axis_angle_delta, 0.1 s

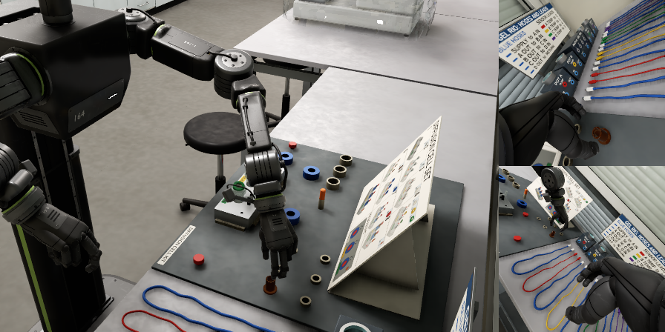R 362 -371 1026, 0 0 -100, 97 26 0, 42, tips 13 12 105, 20 66 105, 5 67 105, -8 33 55, -18 33 50. L 609 -96 884, 0 0 -100, -71 71 0, 46, tips 13 -10 105, 20 -68 105, 6 -69 106, -9 -34 55, -18 -33 50. Base. Camera 858 -802 1602, -33 77 -54, 91 41 3

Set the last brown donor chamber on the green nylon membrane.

right position: 0.0 0.0 0.0; gripper: 4.2; thumb: 0.0 0.1 0.0; index: 0.0 0.0 0.0; middle: 0.0 0.0 0.0; ring: 0.0 0.0 -0.1; little: 0.0 0.0 0.0
left position: 0.0 0.0 -1.9; gripper: 3.5; thumb: 0.0 -0.5 0.0; index: 0.0 0.5 0.0; middle: 0.0 0.6 0.0; ring: 0.0 0.0 -0.1; little: 0.0 0.0 -0.1
base: 0.0 0.0 0.0
